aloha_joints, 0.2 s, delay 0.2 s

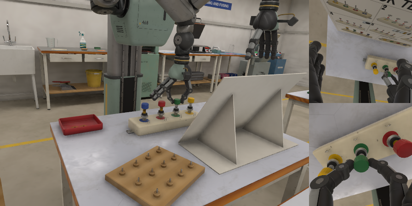R joints 106 19 -121 120 -60 1 -56, 410 -78 109, 0 0 -100, -46 -89 0, 21, tips 0 -19 146, 23 104 128, 0 20 148, -23 104 128. L joints 123 8 -126 73 -71 40 -119, 621 95 312, 0 0 -100, 0 -100 0, 126, tips 0 76 145, 23 -74 147, 0 -74 147, -23 -74 147. Torso joints 787. Base. Camera 982 -713 357, -71 63 -30, 65 76 7
[2.155, 0.146, -2.203, 1.280, -1.232, 0.700, -2.073, 1.00, 0.000, 0.076, 0.145, 0.023, -0.074, 0.147, 0.000, -0.074, 0.147, -0.023, -0.074, 0.147, 1.852, 0.338, -2.115, 2.095, -1.052, 0.009, -0.975, 0.17, 0.000, -0.019, 0.146, 0.023, 0.104, 0.128, 0.000, 0.020, 0.148, -0.023, 0.104, 0.128, 0.787, 0.000, 0.000, 0.000]

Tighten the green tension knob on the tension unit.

[2.156, 0.146, -2.203, 1.281, -1.232, 0.700, -2.073, 1.00, 0.000, 0.076, 0.145, 0.023, -0.074, 0.147, 0.000, -0.074, 0.147, -0.023, -0.074, 0.147, 1.792, 0.371, -2.043, 2.087, -1.129, -0.008, -0.130, 0.05, 0.000, -0.004, 0.139, 0.023, 0.104, 0.129, 0.000, 0.002, 0.142, -0.023, 0.104, 0.129, 0.787, 0.000, 0.000, 0.000]
